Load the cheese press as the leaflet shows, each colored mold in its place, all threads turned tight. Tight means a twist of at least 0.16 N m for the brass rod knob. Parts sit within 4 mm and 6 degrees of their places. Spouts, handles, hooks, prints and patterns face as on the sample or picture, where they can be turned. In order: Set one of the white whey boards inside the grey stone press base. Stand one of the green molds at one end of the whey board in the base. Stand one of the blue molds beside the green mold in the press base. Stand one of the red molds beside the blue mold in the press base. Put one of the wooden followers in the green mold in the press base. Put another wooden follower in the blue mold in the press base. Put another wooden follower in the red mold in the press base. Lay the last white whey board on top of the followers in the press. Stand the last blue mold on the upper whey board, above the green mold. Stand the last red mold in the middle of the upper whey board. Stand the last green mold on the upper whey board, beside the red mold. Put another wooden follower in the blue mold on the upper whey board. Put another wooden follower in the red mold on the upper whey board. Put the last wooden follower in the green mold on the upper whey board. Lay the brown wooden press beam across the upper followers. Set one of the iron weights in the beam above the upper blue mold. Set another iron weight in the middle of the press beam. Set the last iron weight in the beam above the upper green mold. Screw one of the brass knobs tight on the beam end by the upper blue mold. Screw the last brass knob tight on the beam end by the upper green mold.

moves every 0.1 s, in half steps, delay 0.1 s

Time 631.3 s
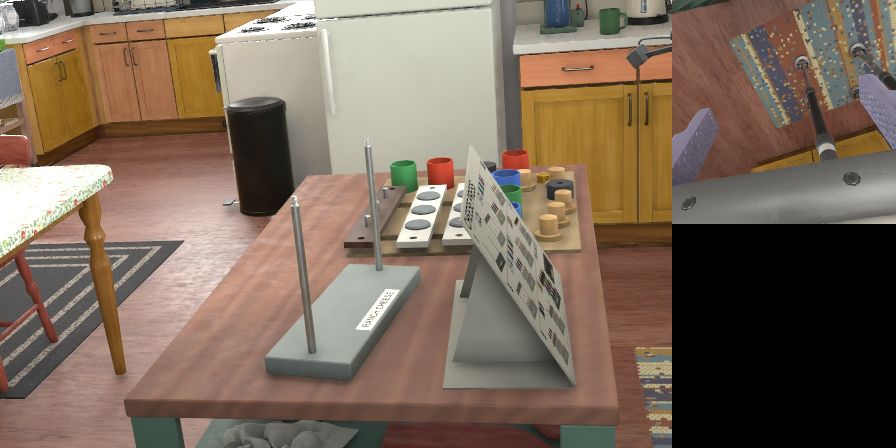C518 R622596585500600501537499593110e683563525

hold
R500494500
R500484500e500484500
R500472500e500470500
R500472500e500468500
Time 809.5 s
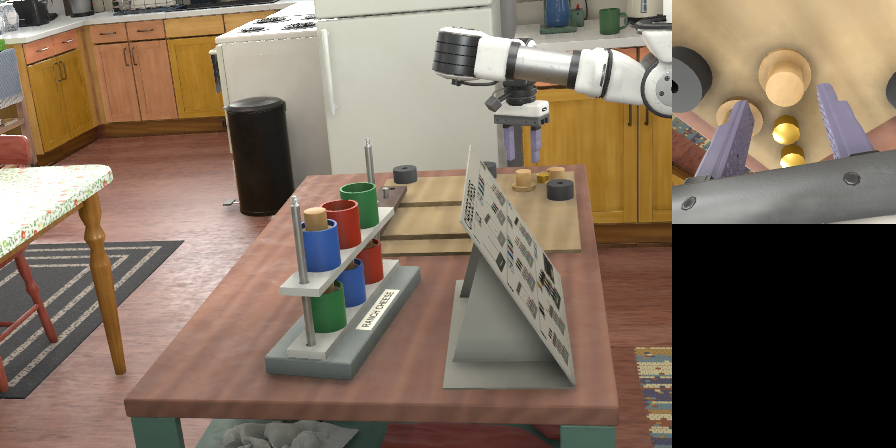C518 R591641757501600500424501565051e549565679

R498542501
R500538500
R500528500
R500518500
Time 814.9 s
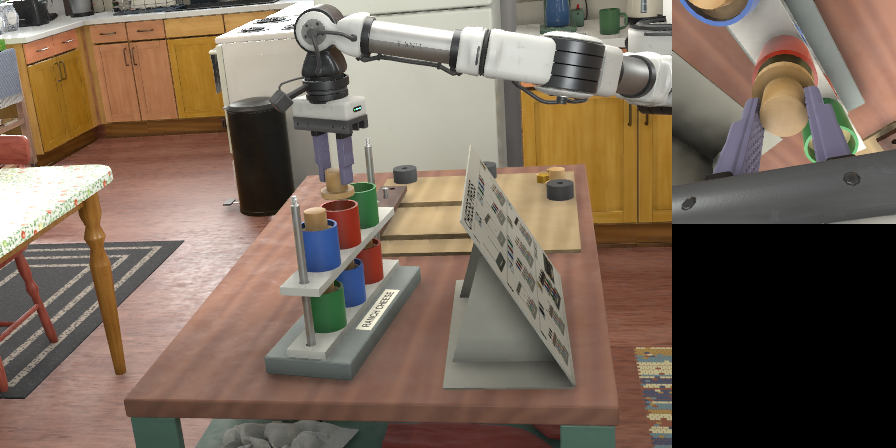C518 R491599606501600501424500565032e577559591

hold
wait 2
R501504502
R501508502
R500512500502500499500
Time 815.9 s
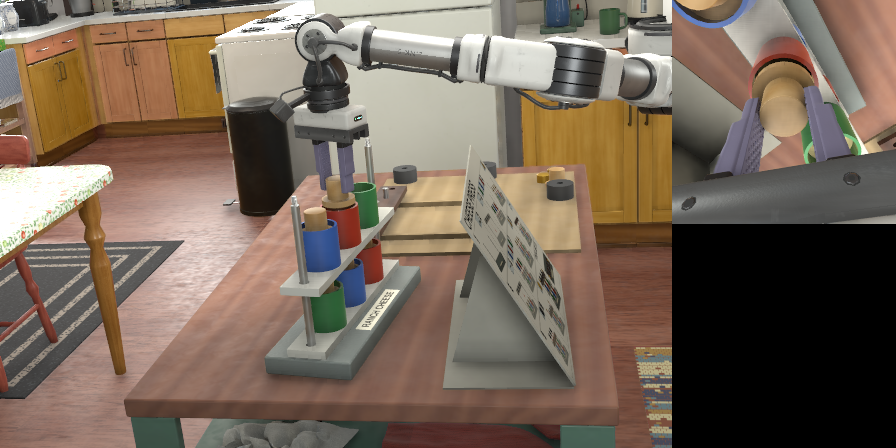C518 R491603606501600502424500565032e577561590

R500512500
R500510500
R500510500
R500510500
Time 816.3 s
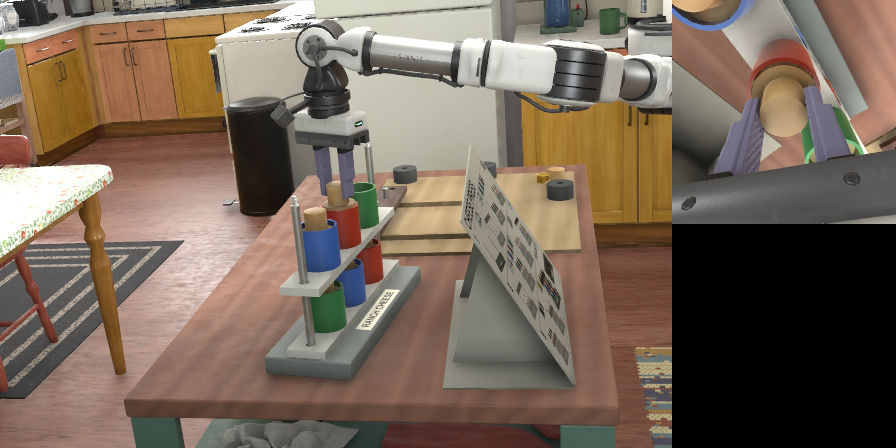C518 R491605606501600501424500565032e577562590

R500512500
R500512500
R500510500
R500506500
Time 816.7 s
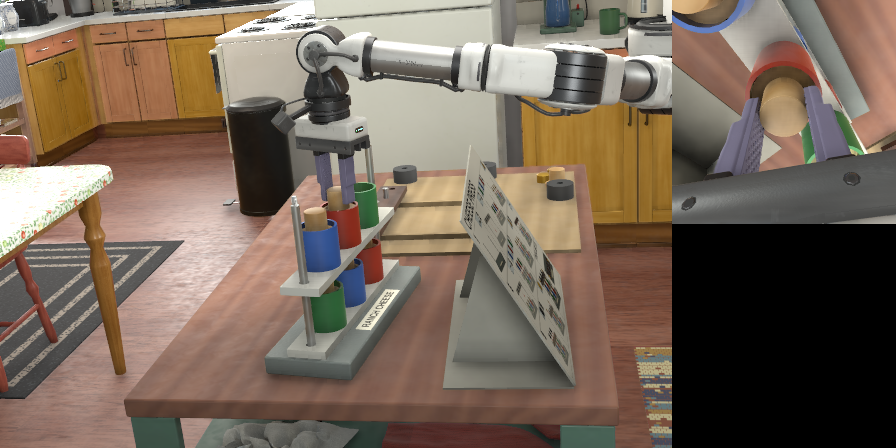C518 R491607606501600502424500565032e578563589

hold
hold
R500502500500500500519
hold
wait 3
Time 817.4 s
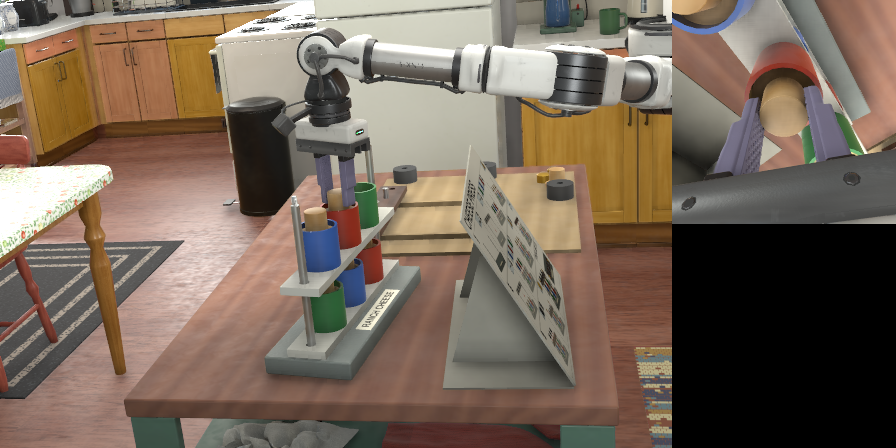C518 R491608606501600501424500565032e578563589

hold
hold
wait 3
R500494500
R500482500
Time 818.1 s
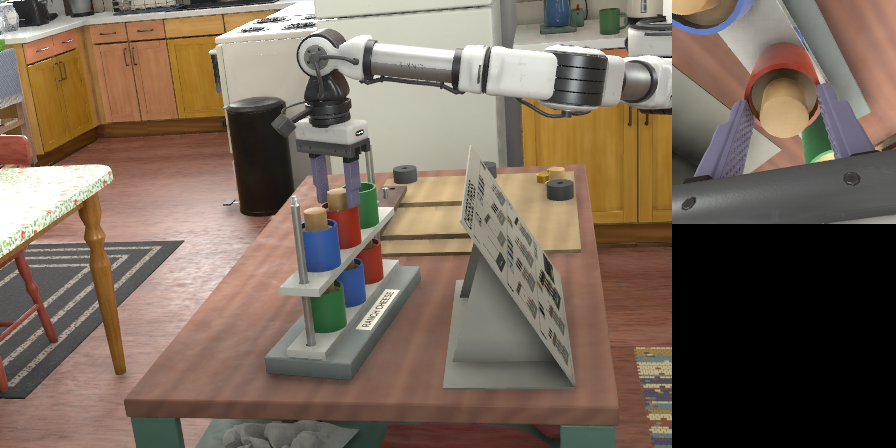C518 R491608606501600501424500565051e578563589

R502460501
R505438505
R517420516
R534410532
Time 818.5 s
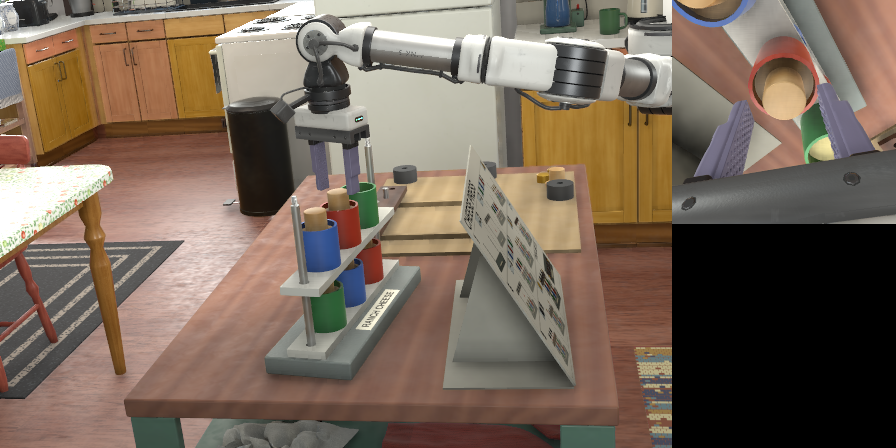C518 R491601606501600502424500565051e578560590

R554420554499498498500
R574444575499496498500
R589474590500496500500
R597496596500496500500
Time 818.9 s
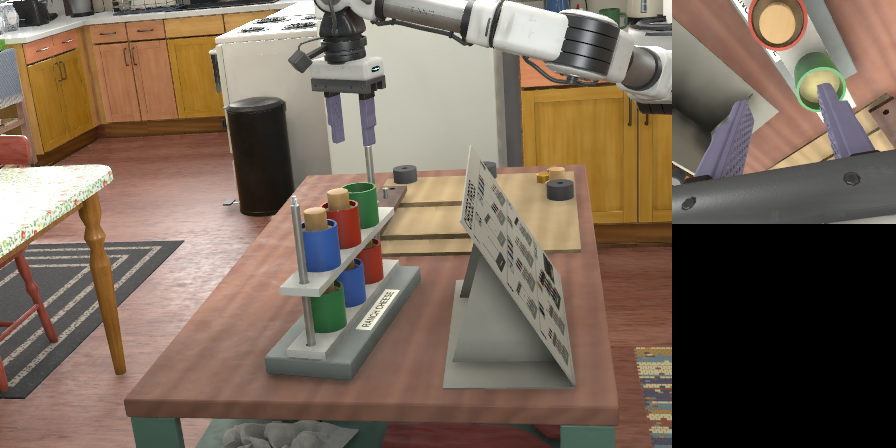C518 R501585616501600501423500564051e583551589

R599514597502494499500
R599528597501492498500
R597536598501492498500
R596540600501494498500
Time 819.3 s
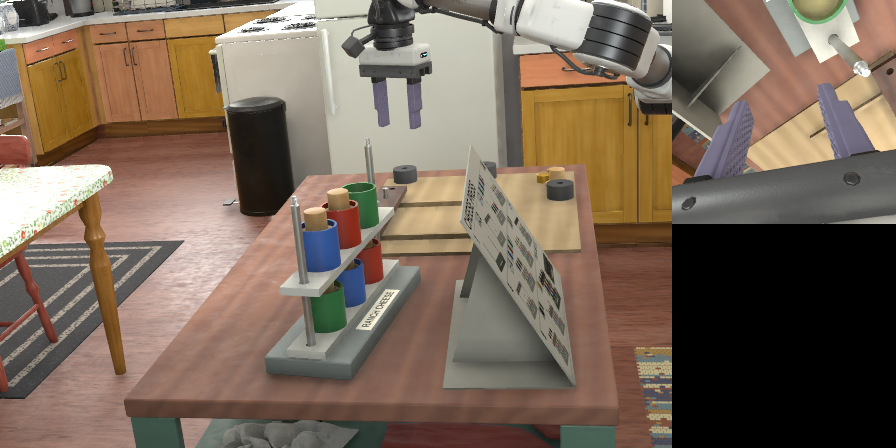C518 R521586635500600500421500561051e591549584

R594540601502494499500
R594542601502492499500e502484506
R592542601502492499500e485490514
R590542604501492498500e460512519
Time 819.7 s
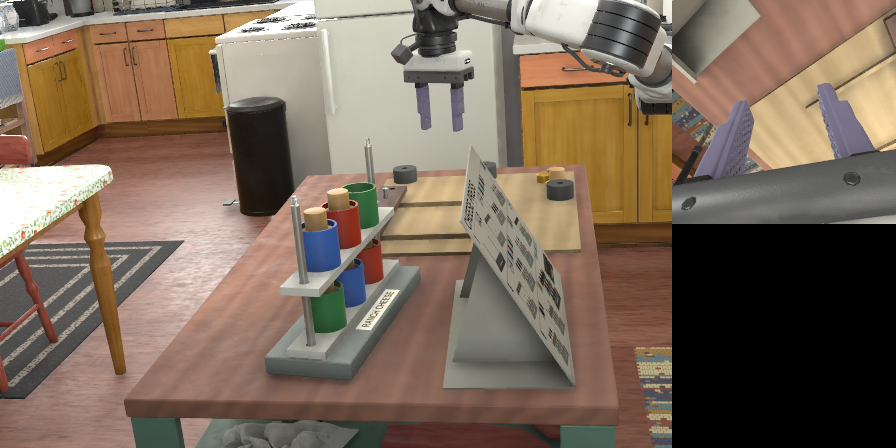C518 R540594654500600500418500557051e594548584

R588542609501494498500e444514530
R584540610502494499500e425522545
R584540610500492500500e421510559
R582540612502492499500e411512576
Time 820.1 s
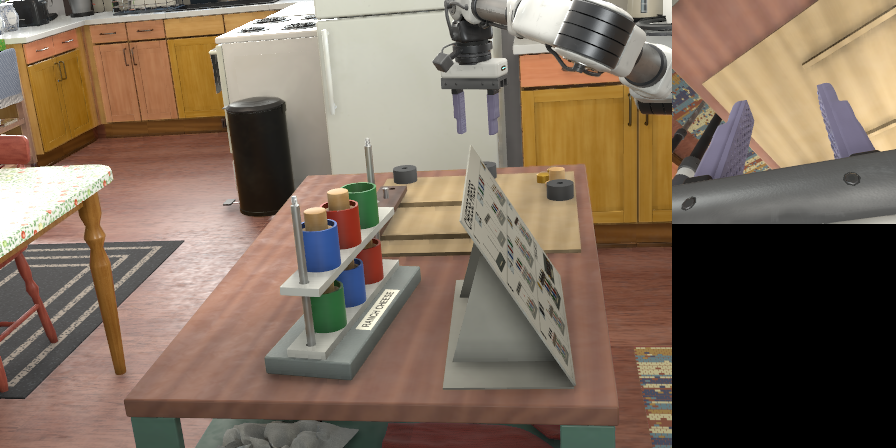C518 R557602675501600500415501553051e584549590

R578540613502492499500e407508594
R577540616502494499500e404516611
R575540616502494499500e409516630
R573540617502494499500e423506645
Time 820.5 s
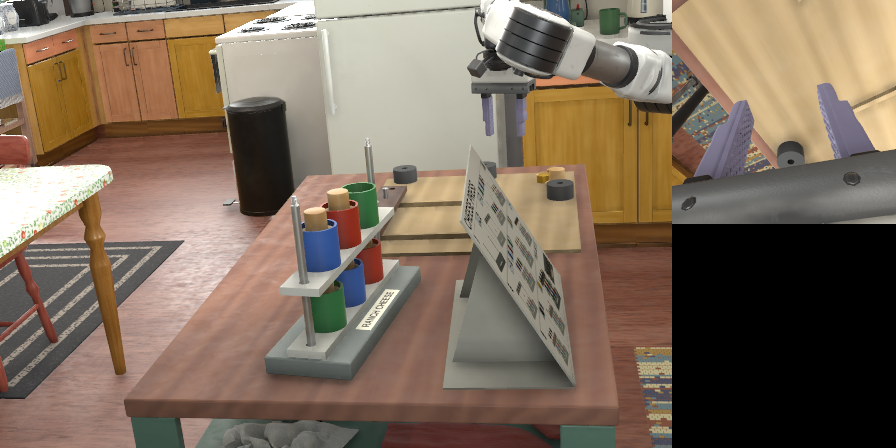C518 R573610697501600500413501549051e565551608

R571540617502494499500e432514653
R569540618502494499500e445524662
R569542618502496499500e462522664
R567546618502496499500
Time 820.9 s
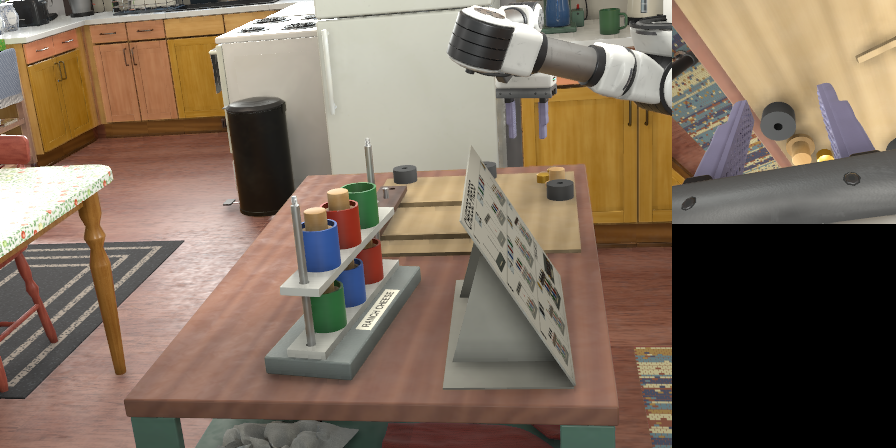C518 R588618720501600499411501545051e551554638

R566548615
R563552611
R555556597
R544558577
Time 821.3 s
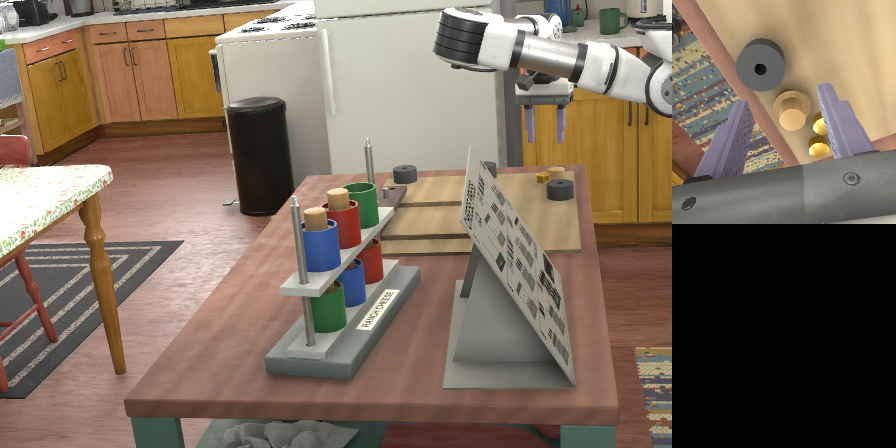C518 R601628743501600499410501544051e549556670

R529552552
R514540529
R503524512
hold
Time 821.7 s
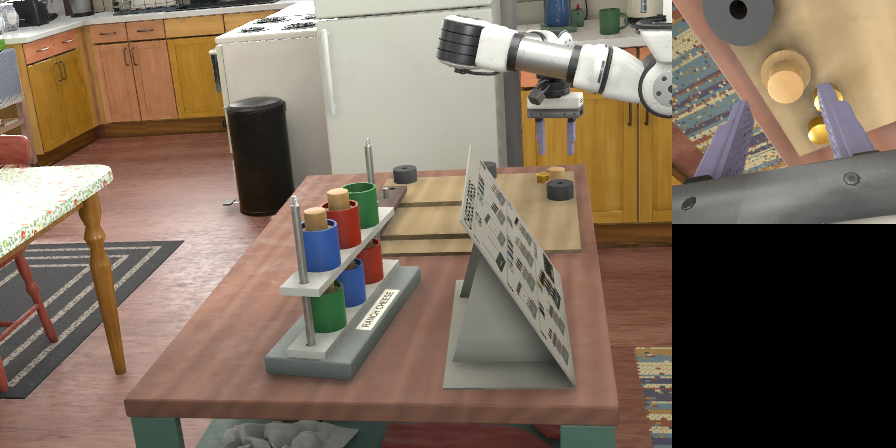C518 R608638754501600499410502544051e552561686

R500502500
R500500500
hold
hold
R500506500
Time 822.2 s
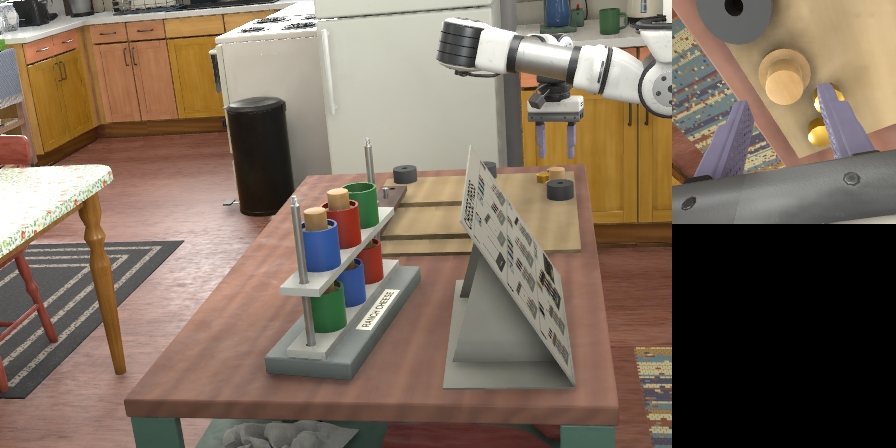C518 R609639754501600500410501544051e552562686

R500514500
R500530500
R498540501498500501500
R498542501
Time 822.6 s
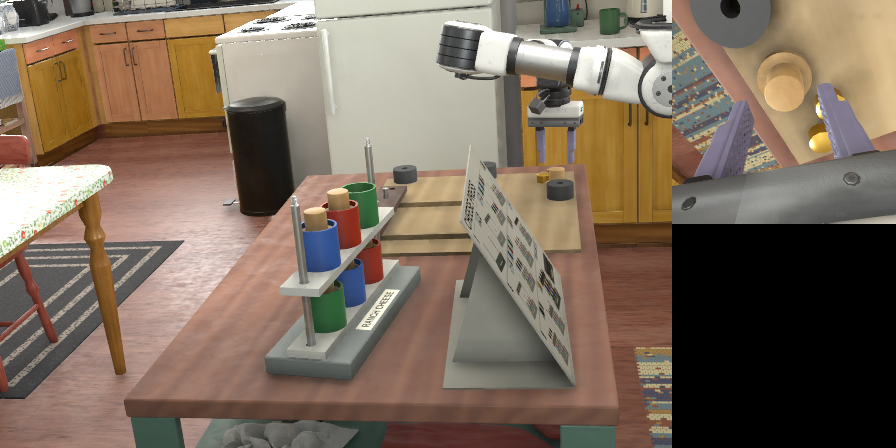C518 R608643754501600500410501544051e552563687

R500536500
R500528500
R500518500
R500510500
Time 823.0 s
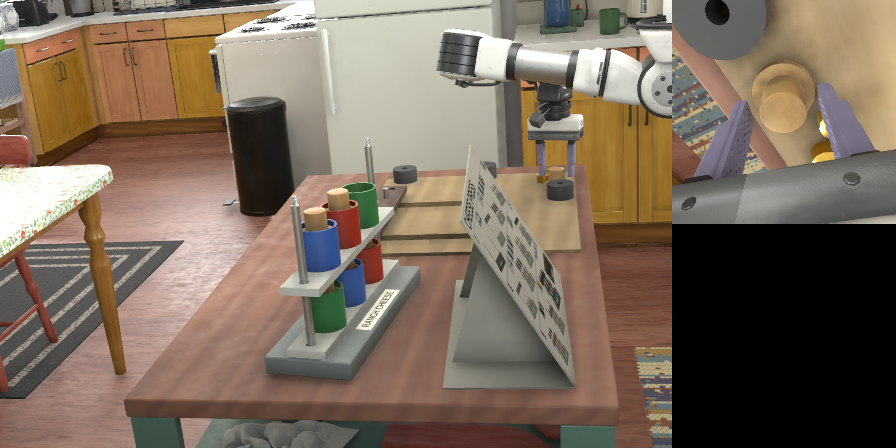C518 R608650755501600499410502544051e552567688

hold
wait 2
R500500500500500500479
hold
hold
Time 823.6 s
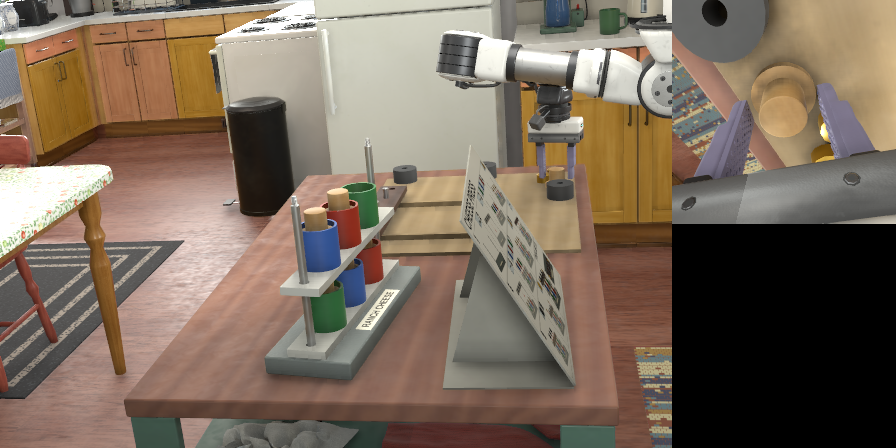C518 R608651755501600499410502544051e552568689

hold
hold
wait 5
R500494500
R502482499
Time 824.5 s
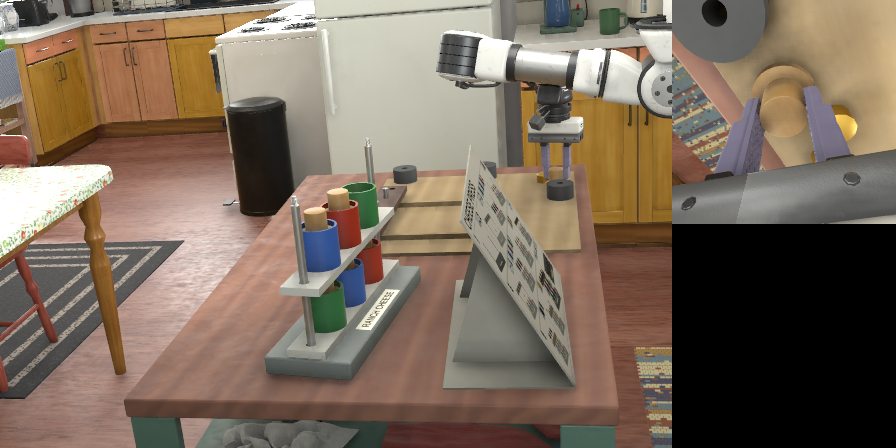C518 R608651755501600499410502544032e552568689

R496462495
R487442483
R470426465
R451418443
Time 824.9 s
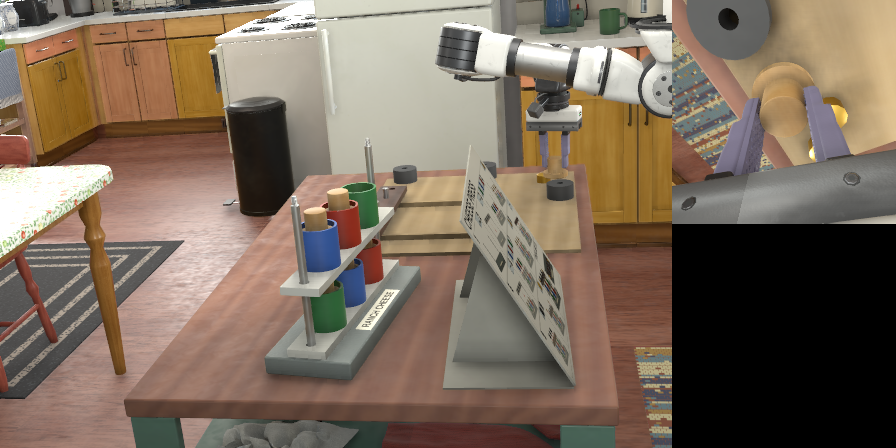C518 R607642752501600499410501544032e551564686

R433418423500498500500
R425422413
R421430407e499476359
R420434404498498501500e507488357
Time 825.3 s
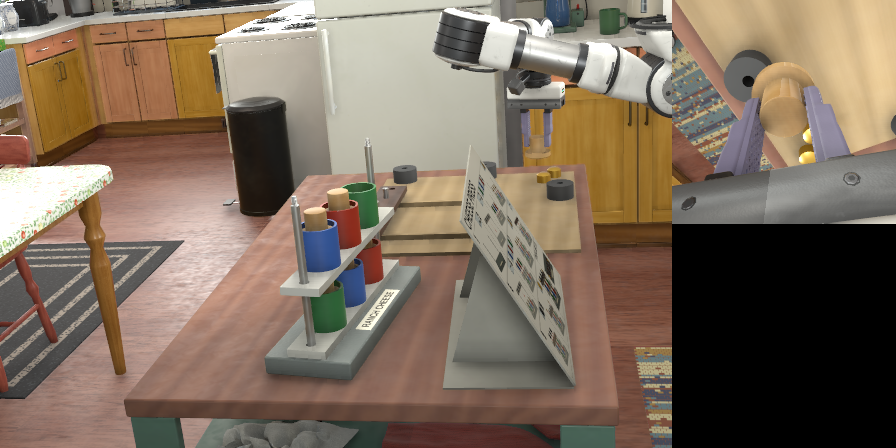C518 R593626737501600500410501543032e549555663

R418438402
R417440400
R415442401499498498500
R415444401499496498500
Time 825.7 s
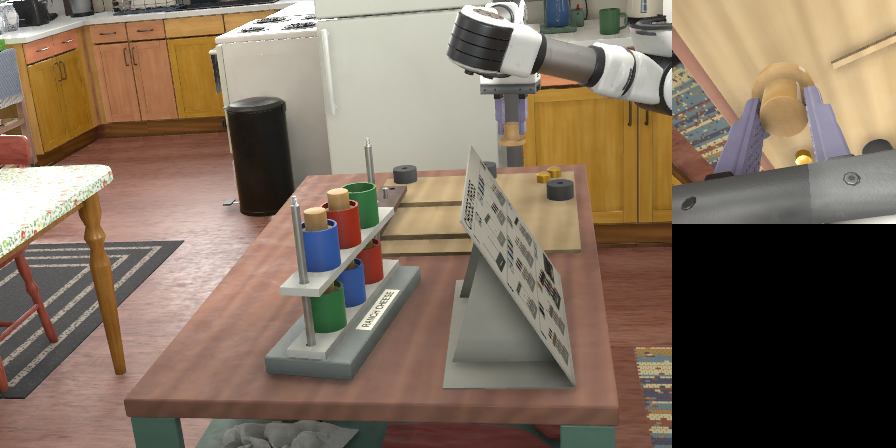C518 R577613718501600500409501542032e552553635

R415444401
R415444401498498501500
R415444401498498501500
R413446401498496501500
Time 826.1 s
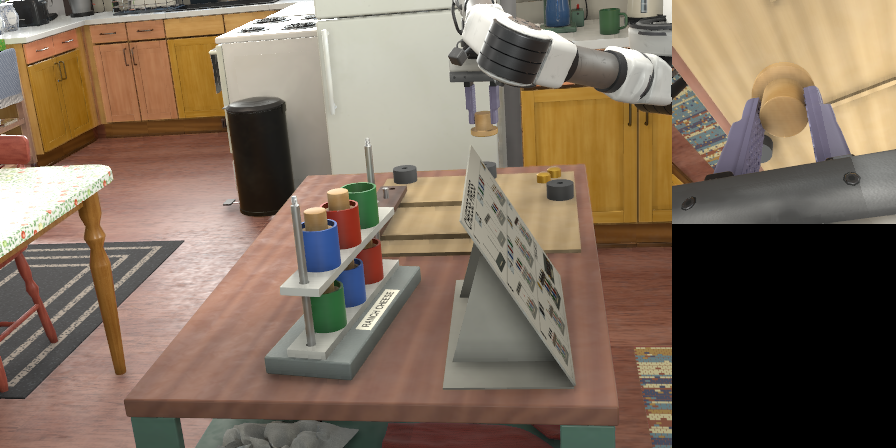C518 R560602698501600500408501540032e561555611

R413446399e555488435
R413444399e556474447
R415444401500498500500e549478458
R415446401500496500500
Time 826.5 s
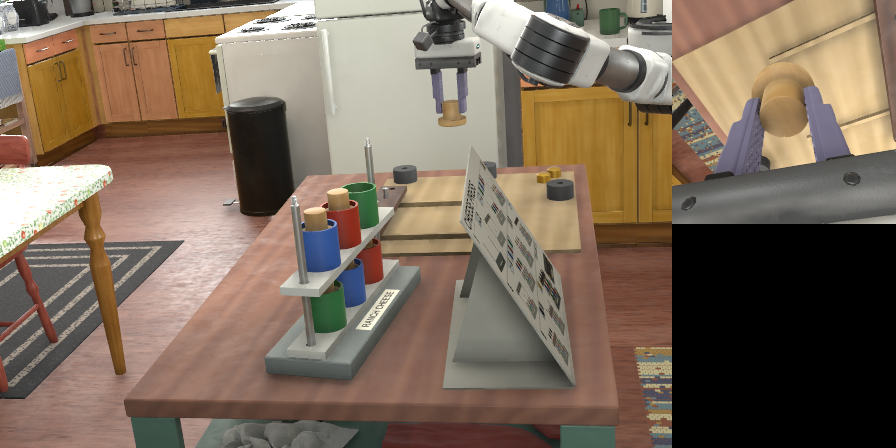C518 R543591678501600500408501539032e572553598

R413448399e529490478
R413452399e532470487
R412458397499498502500e525470493
R410466396499496502500
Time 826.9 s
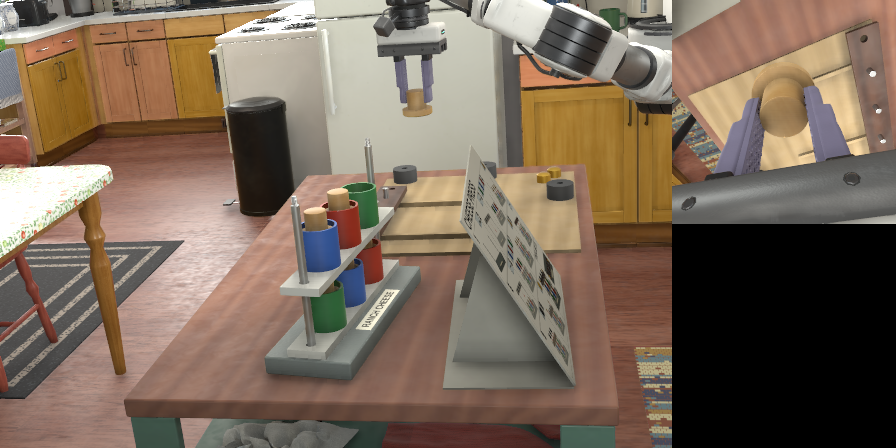C518 R526581658501600501407501537032e579550593

R407484395
R408506397
R419534406
R433564423
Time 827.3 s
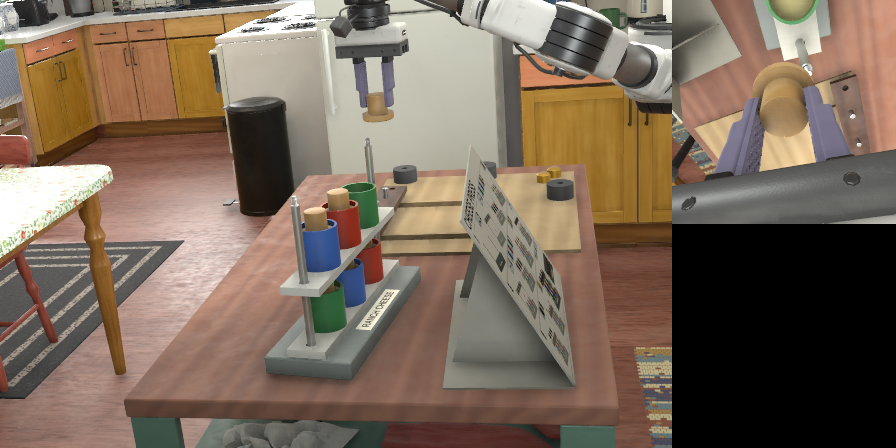C518 R508579638501600501407501536032e579550593

R450582447e494532491
R469590469e503520489
R484576486e506512490
R495554495
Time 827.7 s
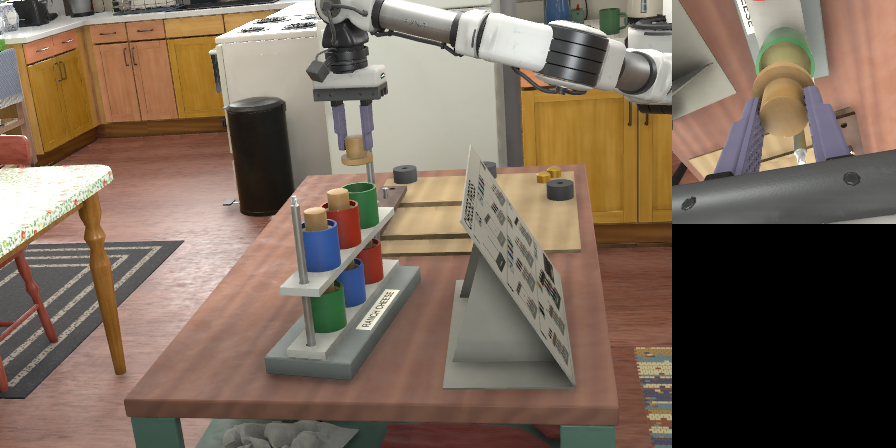C518 R499594628501600500407501536032e578555591

R498530499
hold
hold
hold
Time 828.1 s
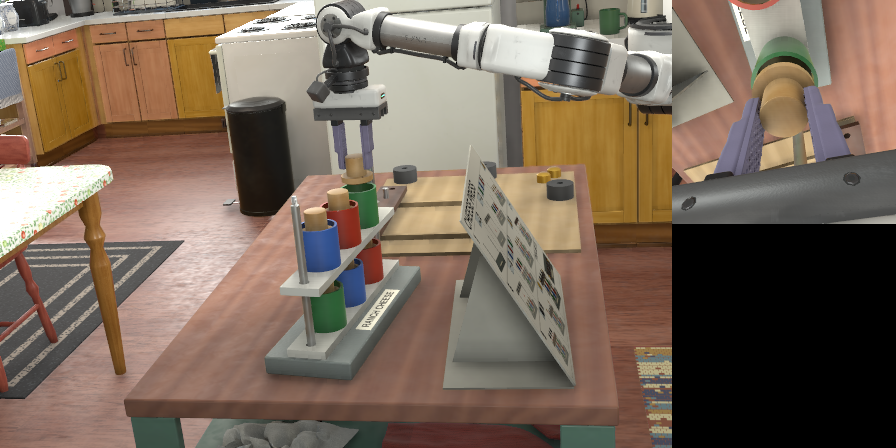C518 R499600628500600500407500536032e579558590

R500500500
R498504501
R498510501
R498512501
R500512500
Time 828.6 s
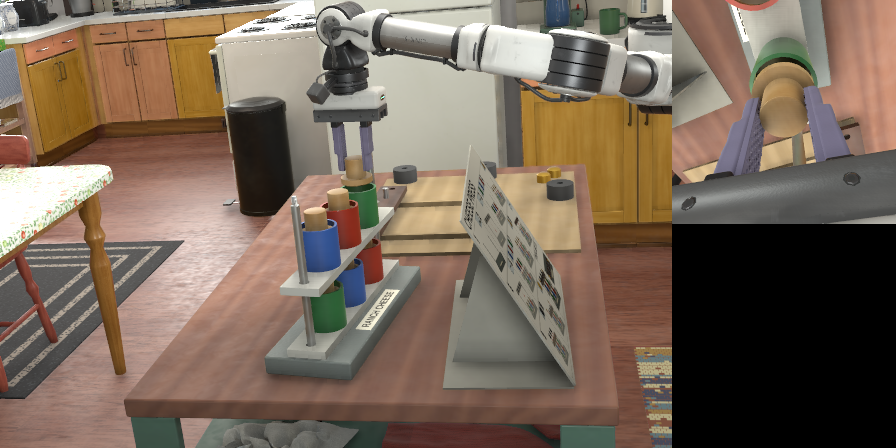C518 R499601628500600500407500536032e578558590

R500510500
R500512500
R500512500
R500512500
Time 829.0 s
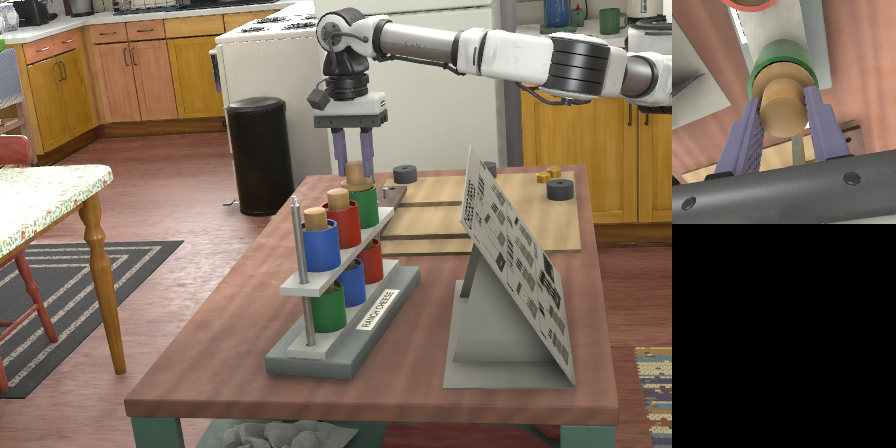C518 R499603628500600500407500536032e578559589

R500510500
R500510500
R500510500
R500510500
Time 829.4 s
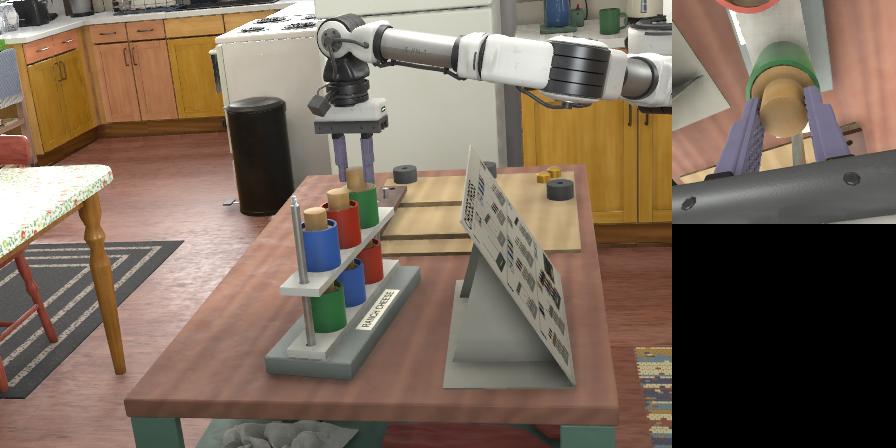C518 R499606628500600500407500536032e579560589

R500512500
R502510499
R502506499
R500502500
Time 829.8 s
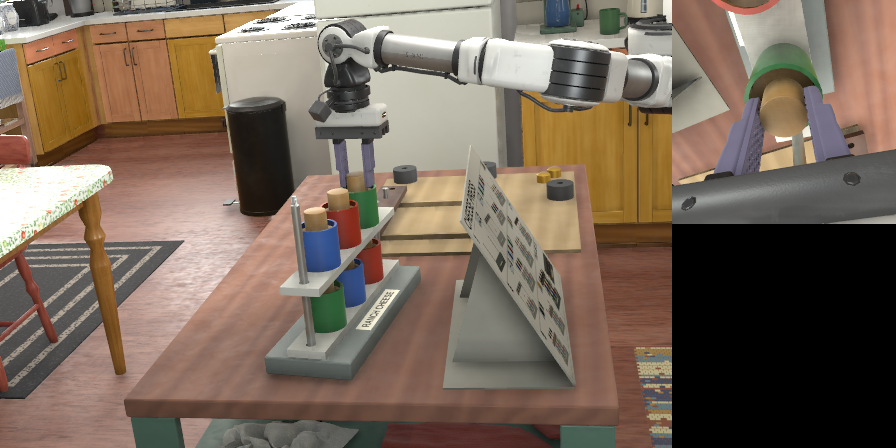C518 R499608628500600500407500536032e579561589

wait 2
R500502500500500500540
R500502500500500500540
R500502500500500500540
R500500500502500499540
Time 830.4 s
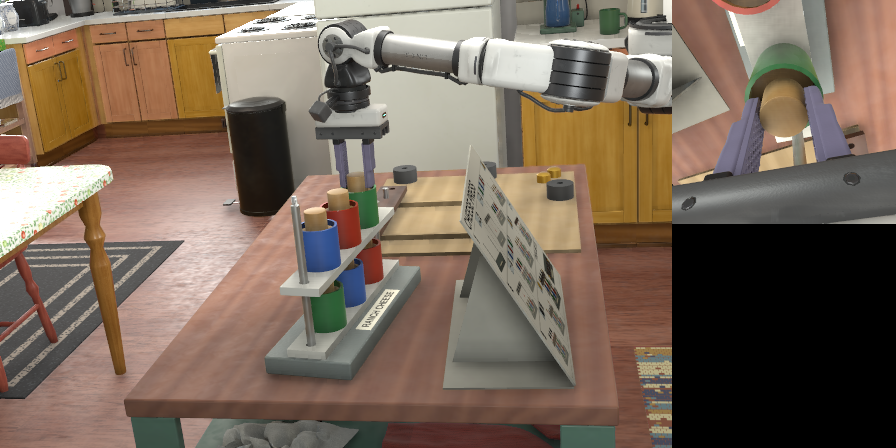C518 R499608628500600500407500536039e579561589

R500500500
R500500500500500500500
hold
hold
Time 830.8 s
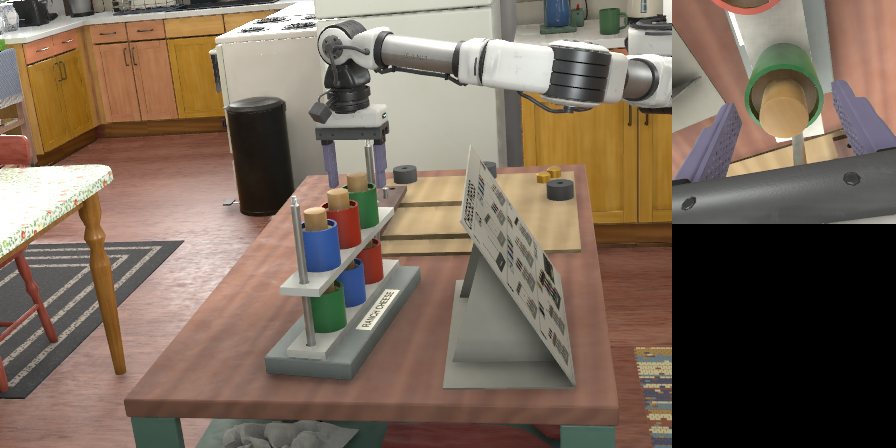C518 R499608628501600501407500536072e579562588

hold
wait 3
R500494500
R500484500
R501464502
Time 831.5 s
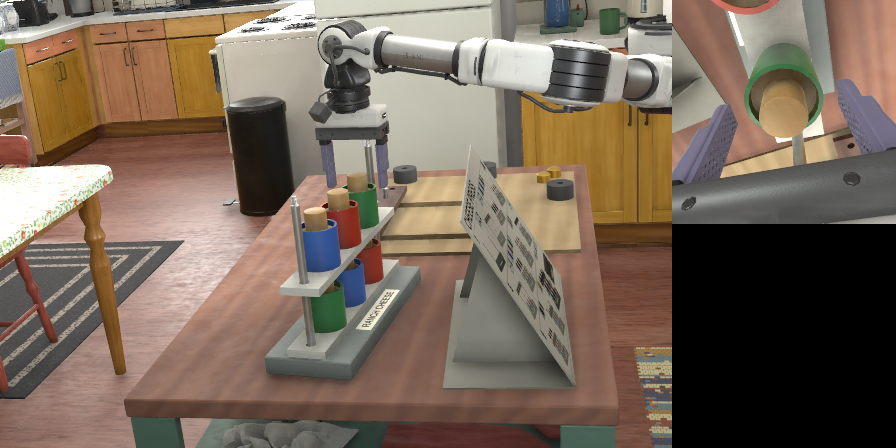C518 R499608628501600501407500536079e579561589

R501442504
R505420511
R509408525
R515418541500498500500
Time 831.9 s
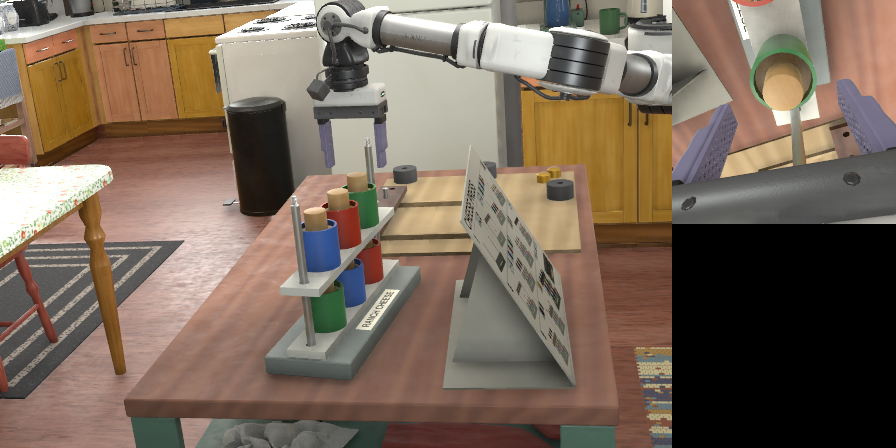C518 R499597629501600501407500536079e578556591

R522444558
R527482578500498500500
R531516593499496498500
R535542605
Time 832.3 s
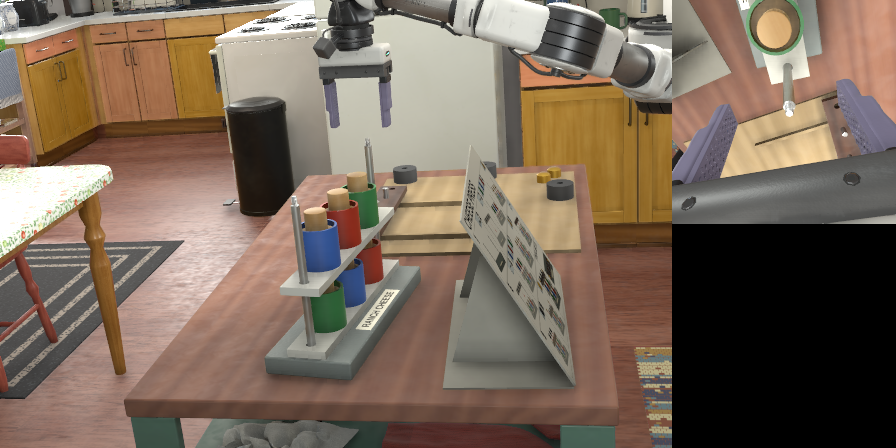C518 R503585639500600500406500535079e577550595

R534560609502496499500
R532570609502494499500
R526574611500494500500
R518572613500496500500
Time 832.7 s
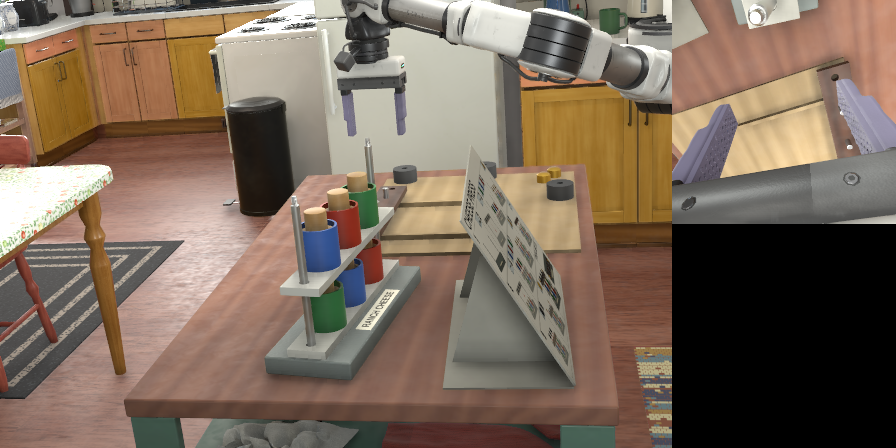C518 R510596661501600501405501531079e573552598

R512572615500496500500
R506572614502494499500
R498572615
R492572614502496501500
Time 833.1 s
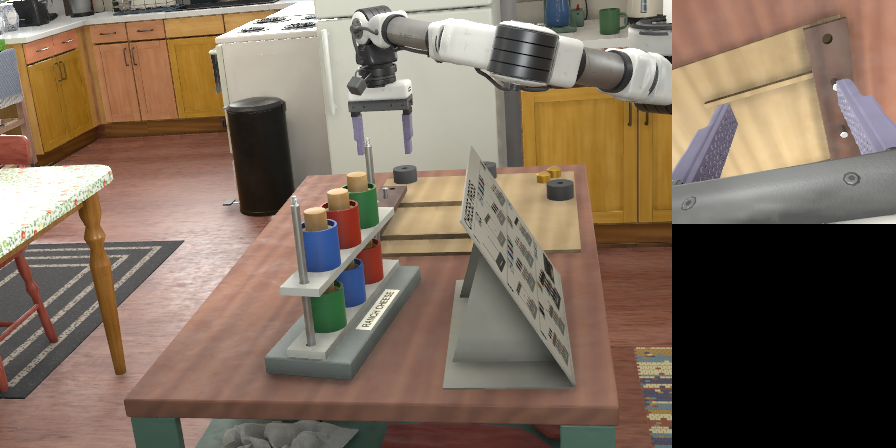C518 R513610684501600500404501528079e562556609

R485570614501496502500
R485570612
R484570608
R484566595
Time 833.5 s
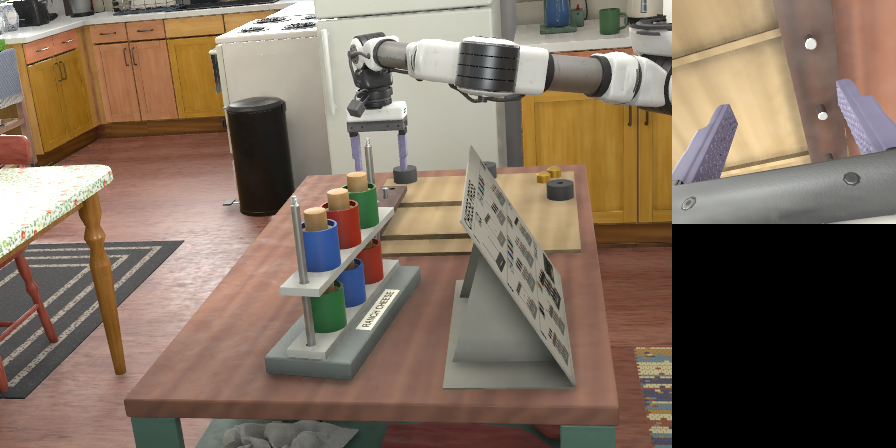C518 R511625707501600500403501525079e552563626

R486558576
R489546553
R494534531
R495520514
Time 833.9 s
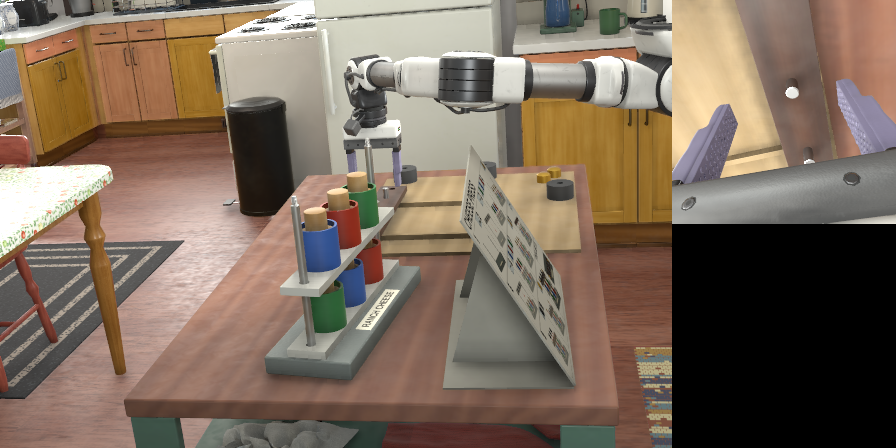C518 R509637723502600500403501525079e546570641

R499508504
R500502500500498500500
R500500500
hold
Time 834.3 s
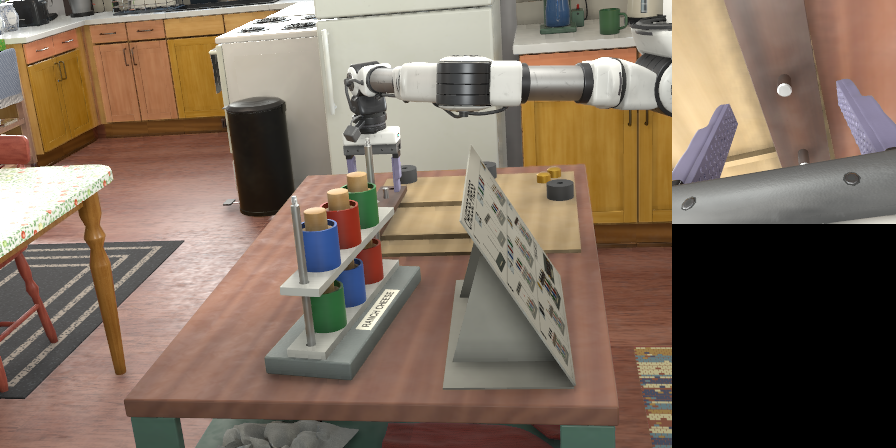C518 R508640725501600500403501525079e546571643

R500500500
R500506500
R500516500
R500534500
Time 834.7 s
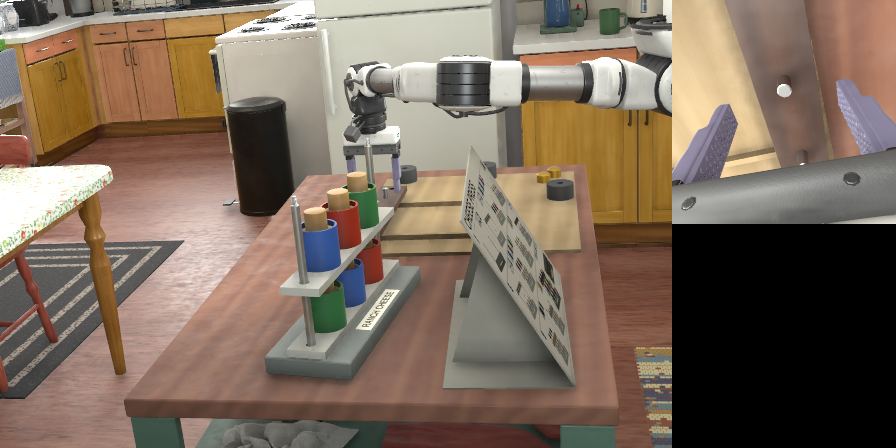C518 R508640725501600500403501525079e546572643

R500548500
R500552500
R500544500
R500532500
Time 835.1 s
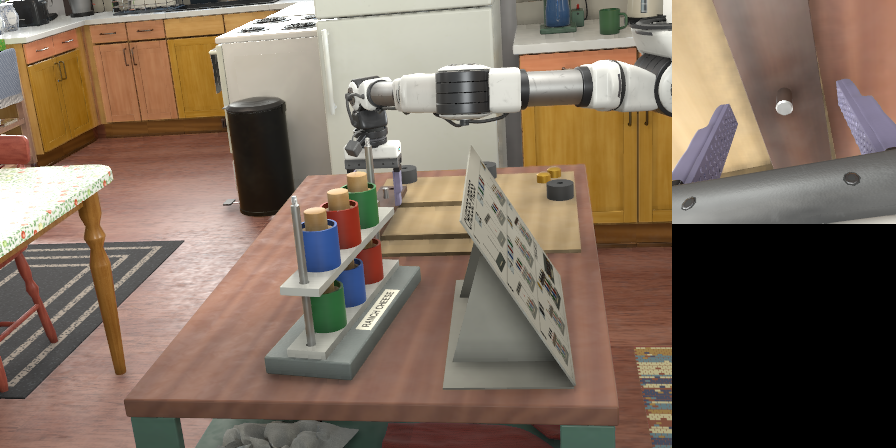C518 R508648725501600500403501525079e545576644

R500522500
R500510500
R500504500
hold
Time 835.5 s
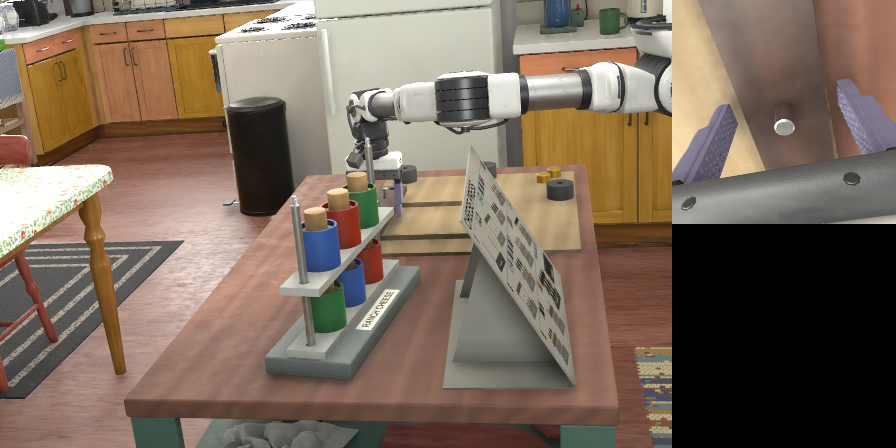C518 R509653725501600500403501524079e545578644

hold
R500500500502500499477
hold
hold
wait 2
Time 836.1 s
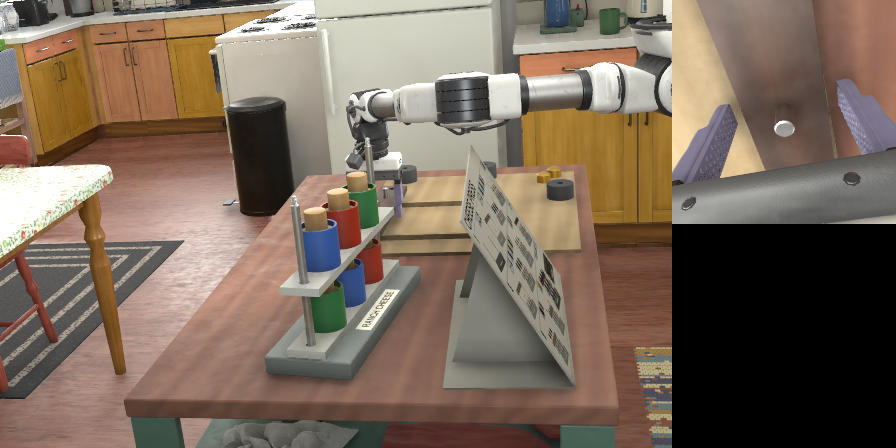C518 R509653725502600501403501525078e545578644

hold
hold
hold
R500500500500500500495
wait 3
R500494500
R500484500
R497464497
